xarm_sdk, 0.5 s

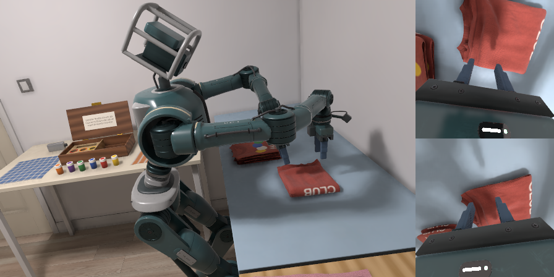R 558 -26 896, 0 2 -100, -1 -100 -2, 46. L 424 -26 893, 21 2 -98, 0 -100 -2, 46. Base. Camera 207 -964 1408, -6 92 -39, 99 0 -15
right.set_servo_cartesian([558.0, -26.1, 895.8, -178.9, -0.2, -0.5])
right.set_gripper_position(356)
left.set_servo_cartesian([424.2, -26.0, 893.2, -178.6, -12.3, -0.4])
left.set_gripper_position(353)
base.move(0.0, 0.0, 0.0)

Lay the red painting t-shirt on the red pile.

right.set_servo_cartesian([557.7, -109.1, 886.4, -175.5, -0.4, -0.5])
left.set_servo_cartesian([424.9, -111.8, 884.4, -175.3, -12.5, -1.0])
